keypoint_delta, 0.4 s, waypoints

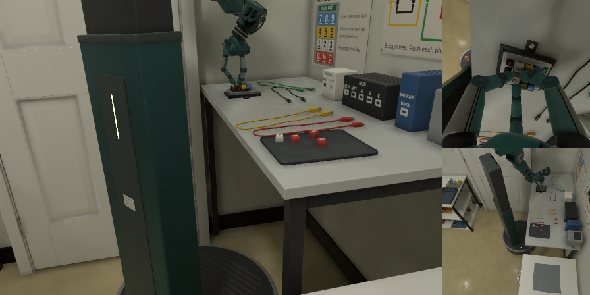R 51 210 1259, 0 100 0, 100 0 -6, 15, tips 0 -16 152, 14 8 153, -14 8 152. Base. Camera 269, -2 36 93, 100 4 0

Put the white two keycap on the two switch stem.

R502502501505501499496501500t500499500i501500500m499500500 B500500500
